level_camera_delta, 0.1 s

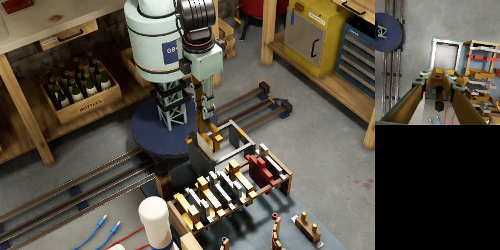R -26 957 989, 1 100 -1, 51 -1 -86, 29. Base. Camera 1227, -6 72 69, 100 8 0

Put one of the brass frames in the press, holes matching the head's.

R493524494499499500488 B500500500
